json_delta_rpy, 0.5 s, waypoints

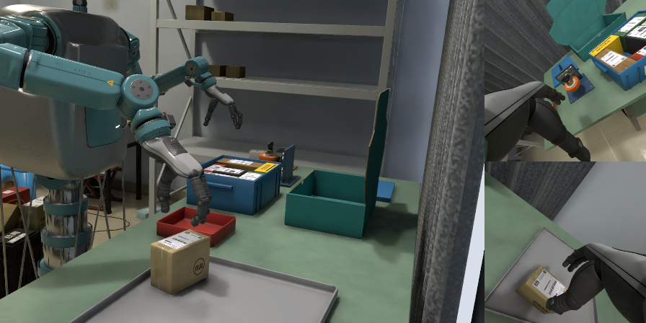R 513 -428 941, 0 1 -100, 91 -40 0, 68, tips 15 5 124, 21 88 125, 4 88 125. L 360 414 972, 0 0 -100, -100 0 0, 96, tips 15 12 123, 21 -106 124, 4 -106 125. Base. Camera 779 -1197 1229, -20 95 -23, 97 22 5

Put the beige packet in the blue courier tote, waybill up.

{"right": {"position": {"x": 0.4, "y": -2.6, "z": -39.8}, "rotation": {"roll": -0.4, "pitch": 0.2, "yaw": -0.6}, "grip": 0.70, "thumb": {"thumb_x": 0.0, "thumb_y": 1.4, "thumb_z": 0.0}, "index": {"index_x": 0.0, "index_y": -1.4, "index_z": 0.0}, "middle": {"middle_x": 0.5, "middle_y": -0.9, "middle_z": 0.0}}, "left": {"position": {"x": 0.1, "y": 0.1, "z": 0.0}}}
